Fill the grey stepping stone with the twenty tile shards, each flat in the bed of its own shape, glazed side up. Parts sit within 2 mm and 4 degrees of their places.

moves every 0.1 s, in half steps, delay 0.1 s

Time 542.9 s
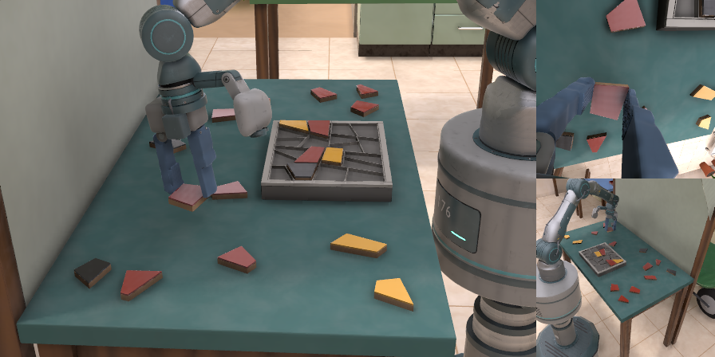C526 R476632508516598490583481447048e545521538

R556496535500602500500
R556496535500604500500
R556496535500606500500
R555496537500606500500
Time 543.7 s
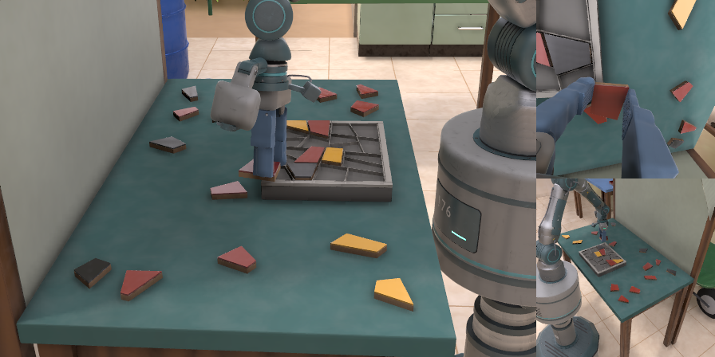C526 R499632523491598483451481415048e570502549

R555496539502602500500
R553498538504600499500
R550498534504592499500
R546496533502584500500
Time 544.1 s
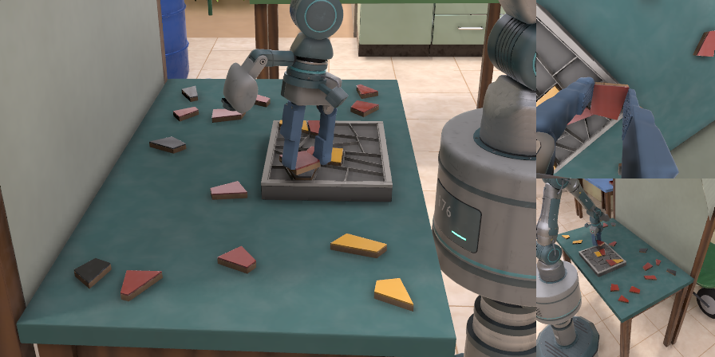C526 R510632531482598493407481468048e581497551

R539498529502572500500
R534502524502562500500
R526506517502546500500
R521512514502534500500
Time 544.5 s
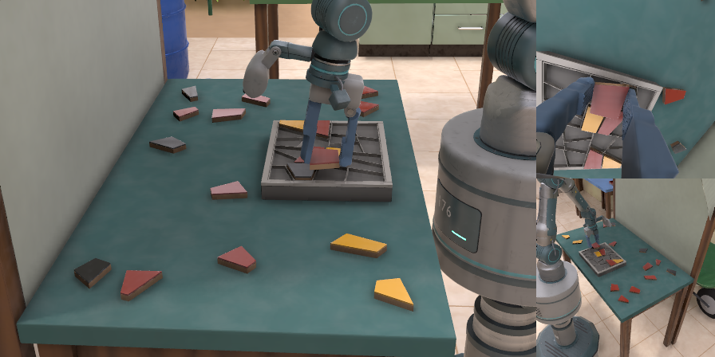C526 R516633536481598502403481511048e585495551

R514514509500520500500
R507510503500510500500
R502504502
hold
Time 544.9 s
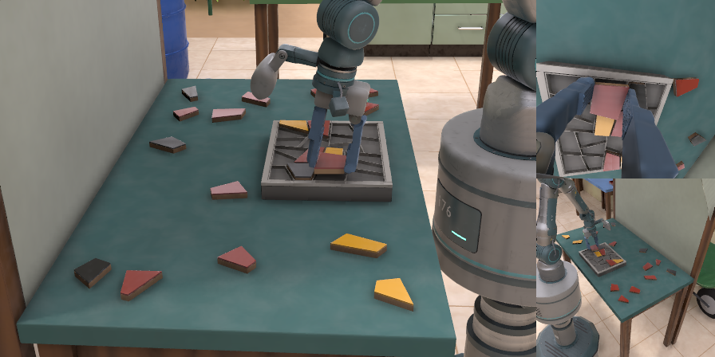C526 R518636537481598504404481521048e584496550

hold
hold
R502500500
R502504500
R502508500
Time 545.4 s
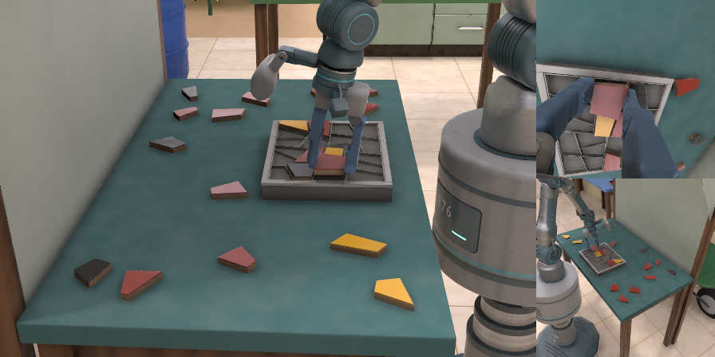C526 R518636537481598504404481521048e583496550

R502508500
R502508502
R502506502
R502504502
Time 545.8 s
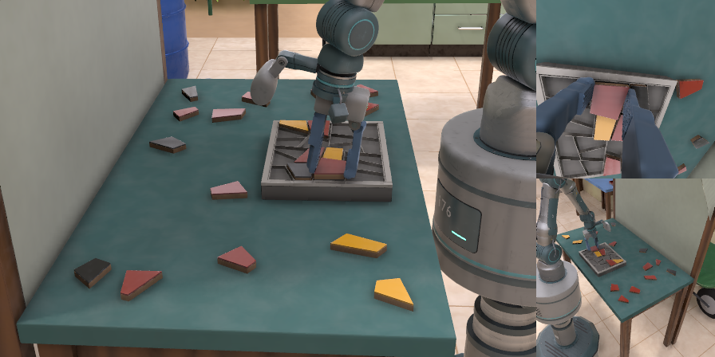C526 R518638537481598504404481521048e581497550

R502500500
hold
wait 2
R500498500
hold
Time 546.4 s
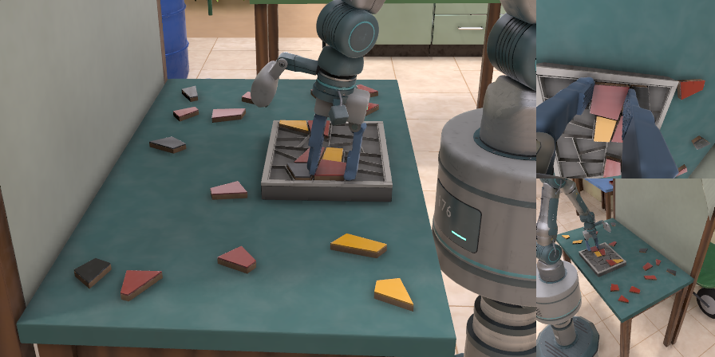C526 R518639537481598504404481521048e581497550

hold
R500496502
hold
hold
R502498500500500500510
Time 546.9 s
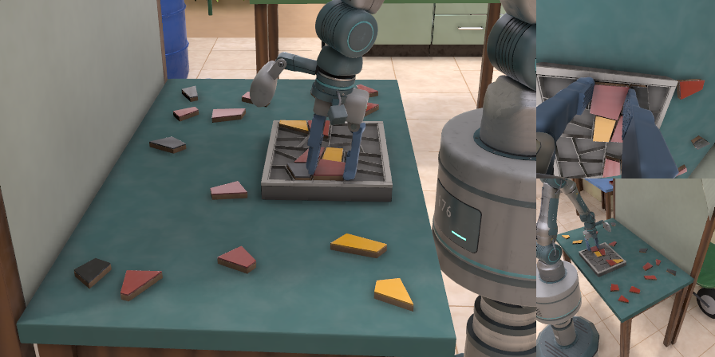C526 R518639537481598504404481521048e581497550

R502498500500500500506
hold
hold
hold
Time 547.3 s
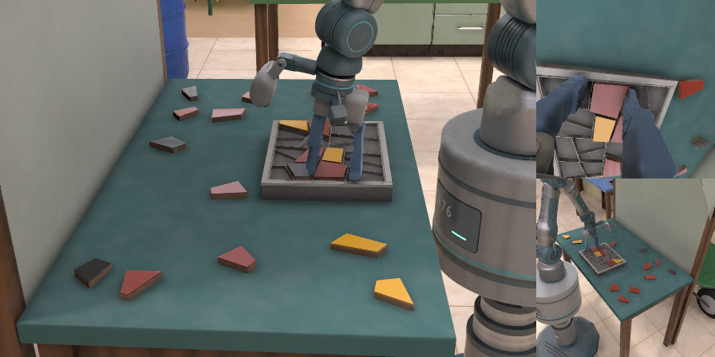C526 R518639537482598504404481521054e581497550

hold
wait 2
R502490500
R502480498
R506472489500494500500
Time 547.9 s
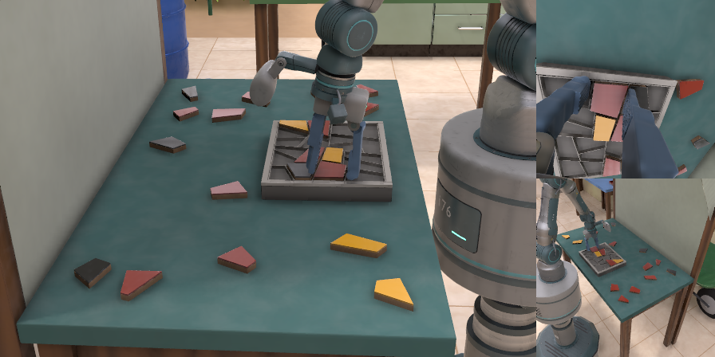C526 R518637536482598504404481521054e582497550

R509470474500488500500
R514478450500478500500
R517488427500470500500
R524496403500458500500
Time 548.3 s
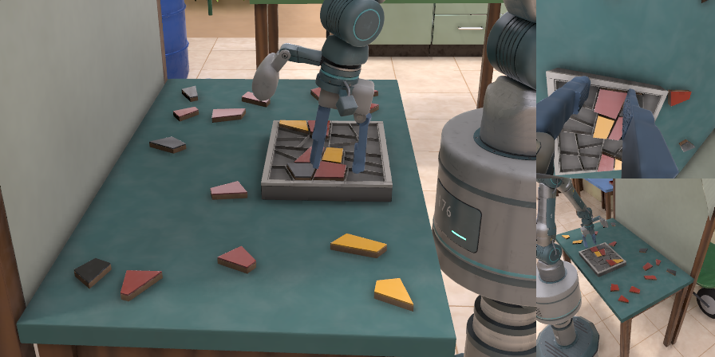C526 R520633527481598502402481507054e587495548

R529496386498450500500
R533498374498446500500
R534498370498446498500
R535500368498444498500
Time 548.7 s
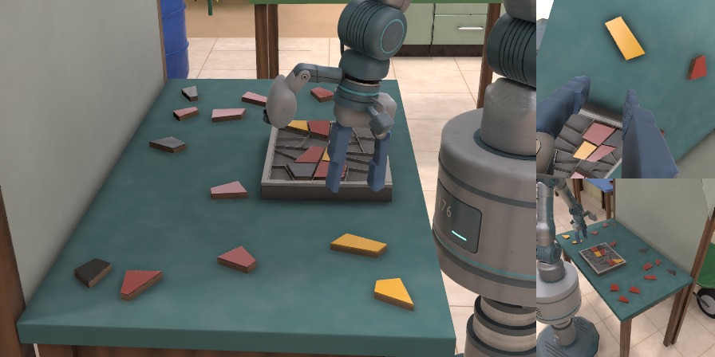C526 R526632502481598496406481470054e587496540

R535500368498444498500
R536500370496444499500
R534504372496446499500
R532514381496450499500
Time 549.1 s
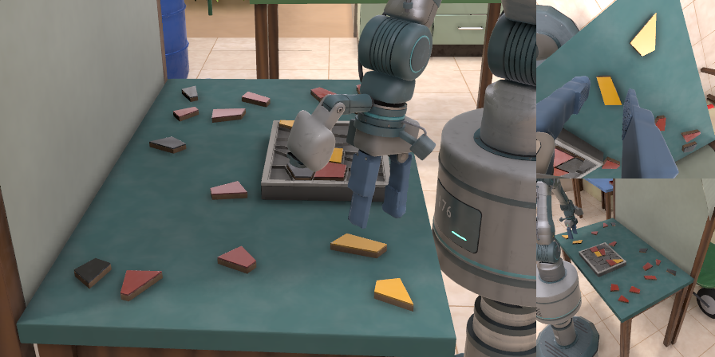C526 R533633475485598489425481436054e586500529

R529524394498454498500
R522530420498464498500
R517532443496474499500
R510528469496486499500
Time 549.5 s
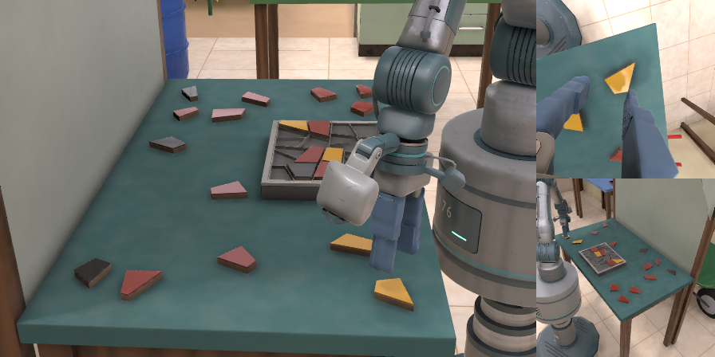C526 R538639457489598485444482419054e583506517

R503520487
R502508498498498500500
hold
hold
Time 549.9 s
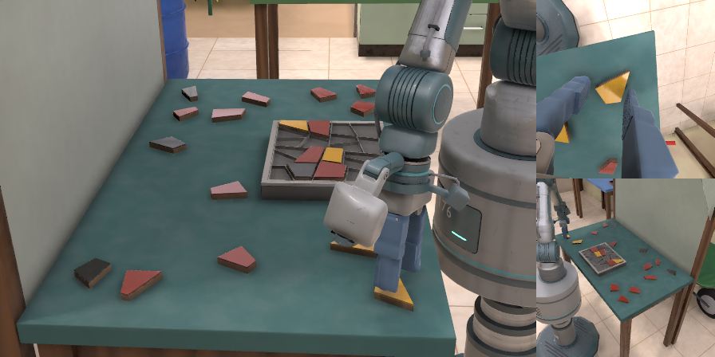C526 R538642455489598484447481417054e582507515

R500498502
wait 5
R500500502
R504502499500498500500
R505504497
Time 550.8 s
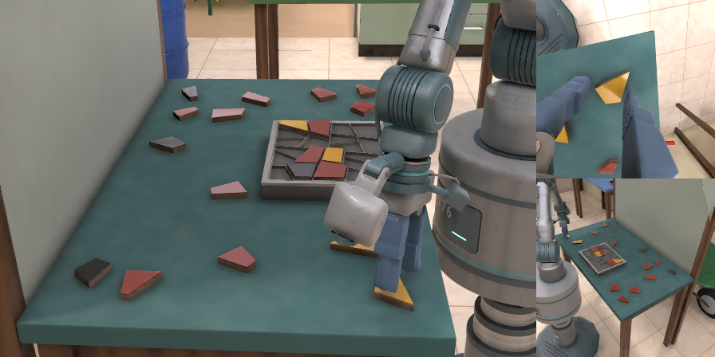C526 R538643455489598484447481417054e582507515

R505506497
R504508499
R502508502
R502508502
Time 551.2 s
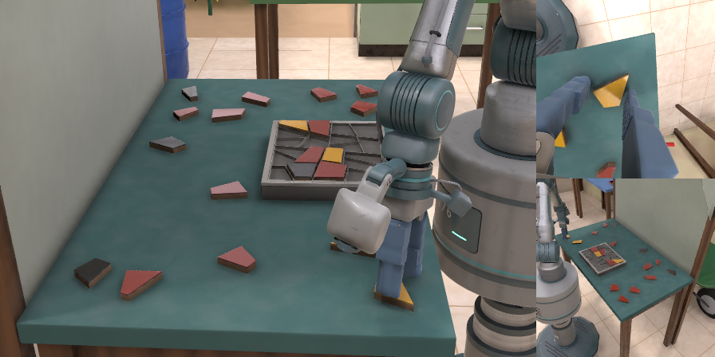C526 R539645454489598484448481417054e581508513

R500508502
R500506502
R500504502
R503504503
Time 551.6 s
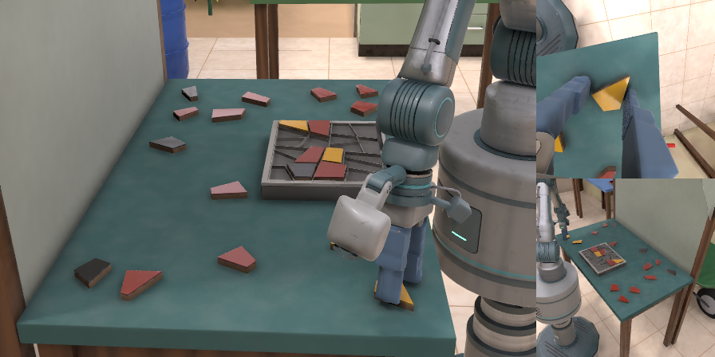C526 R539646453489598484448481417054e580509512

R503504503
R500504502
R500498502
hold
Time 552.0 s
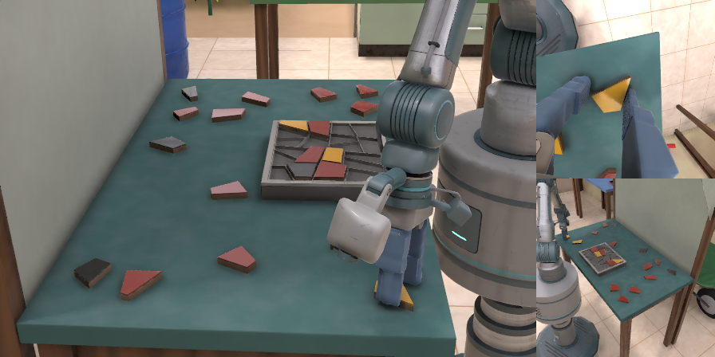C526 R539647454490598484447481417054e580510512

hold
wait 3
R500496502
R500494502
hold
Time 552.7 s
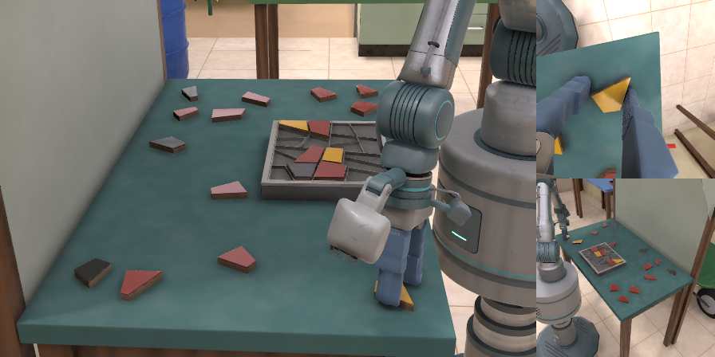C526 R539647454490598484447481417054e580509512

R502494502500500500487
R502496502
hold
hold
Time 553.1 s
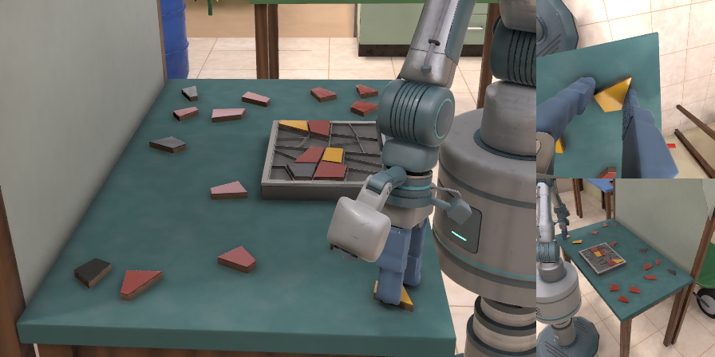C526 R539647453490598484447481417046e580509512

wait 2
R499486504498498500500
R498474509498494500500
R496458521500484500500
R491448535500472500500
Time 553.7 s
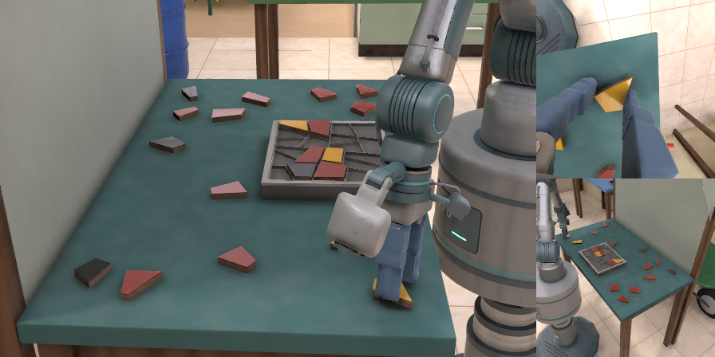C526 R539643454490598483450480416046e582507516

R485446554500458498500
R480450572500444498500
R476466587500430500500
R472480598500422500500
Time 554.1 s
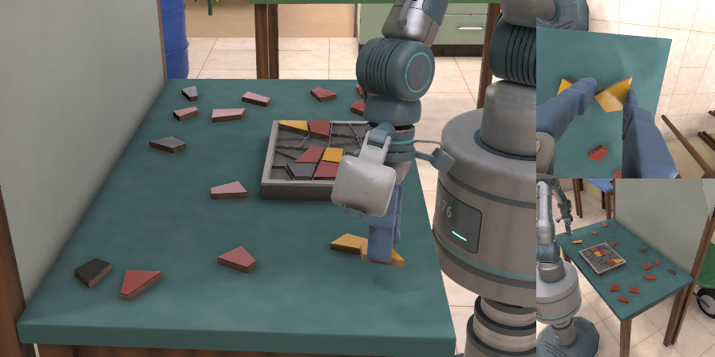C526 R535633466496598480481480404046e583501528

R467492607502414500500
R465496616502406500500
R463498624502400500500
R462498631502396500500
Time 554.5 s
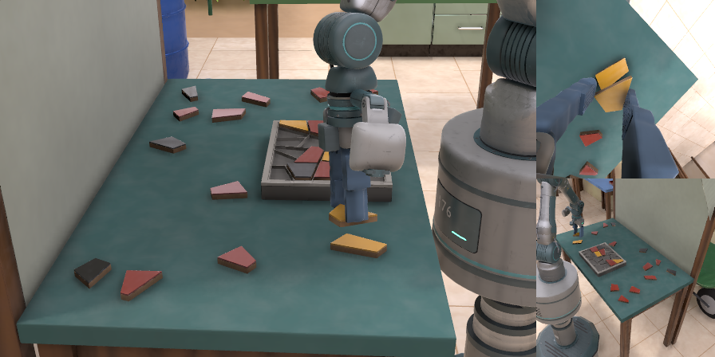C526 R528632489508598482543480412046e577501537

R461500633502396500500
R461500633502396500500
R461500633502394502500
R459498635502394502500
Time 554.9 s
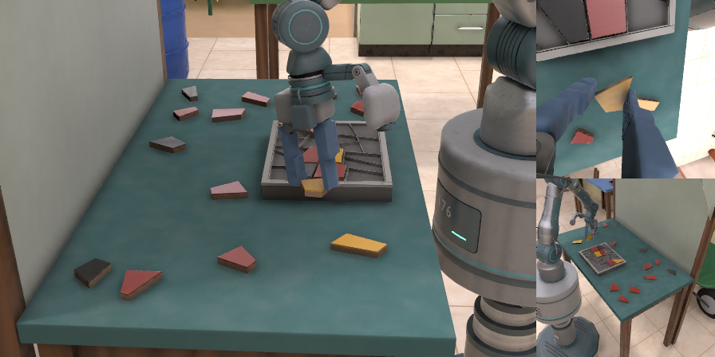C526 R520632516518598491591480465046e570502545

R460498631504398501500
R461500625504402501500
R462500610504410501500
R469502594502424502500
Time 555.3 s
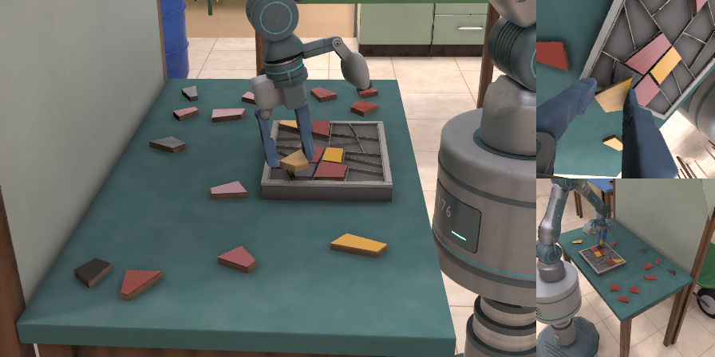C526 R511632542519598505592481534046e566503552

R475506575503440503500
R481510555503456503500
R489512533504472501500
R493512516502486502500
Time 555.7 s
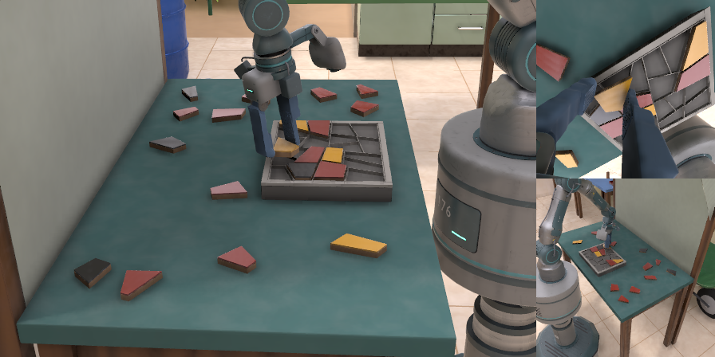C526 R506634556515598512572481567046e564504555

R499508506
R502502502
hold
hold
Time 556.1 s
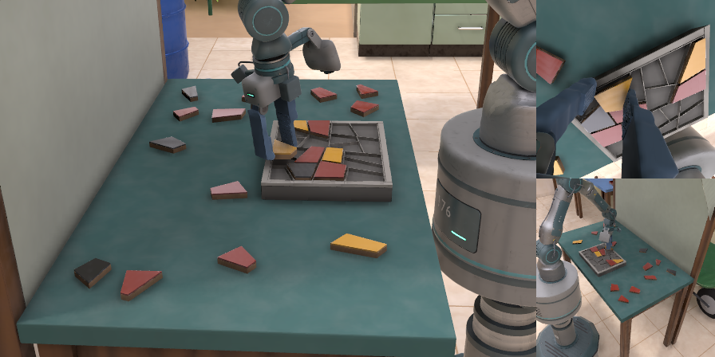C526 R506636558514598513570481569046e563505555

hold
hold
R503498497
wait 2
R502496500500498500500
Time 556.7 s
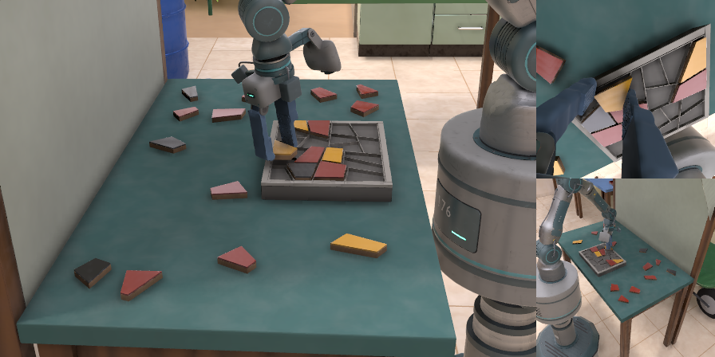C526 R506636557514598513570481569046e563505555

hold
hold
R502502500
R502506500
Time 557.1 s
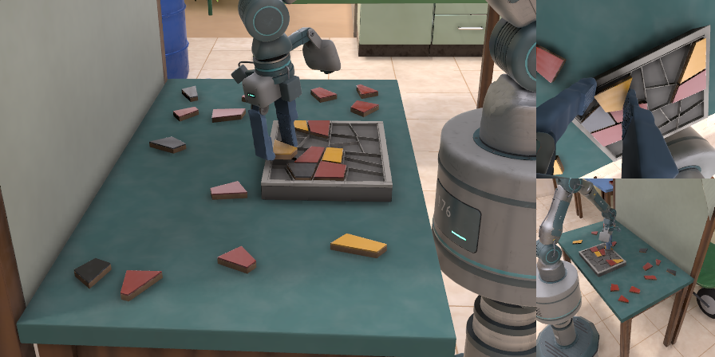C526 R506636557514598514569481570046e563505555

R502508502
R502508502
R502508500
R502506500
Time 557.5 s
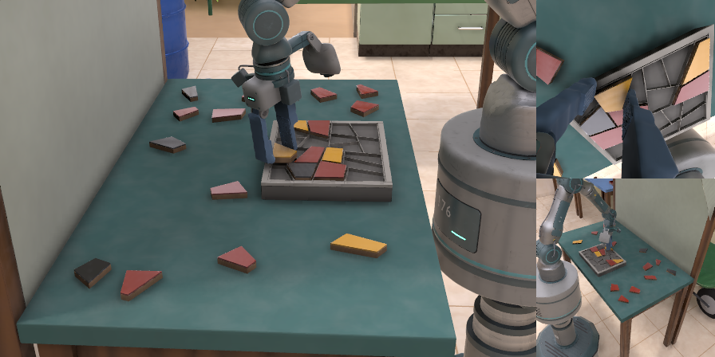C526 R506638558514598514569481570046e562506555

R502504500
hold
hold
hold
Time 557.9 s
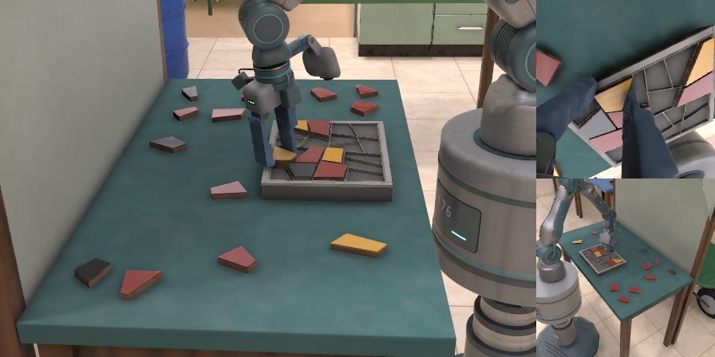C526 R506639558514598513569481570046e561506555

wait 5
R502498500500500500510
R502498500500500500505
hold
hold
hold
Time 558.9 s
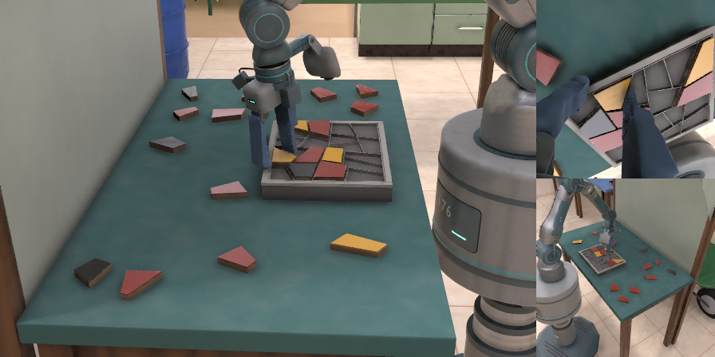C526 R506639558513598513569481570051e561506555

hold
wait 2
R504490499
R502480502
R494472511502502500500
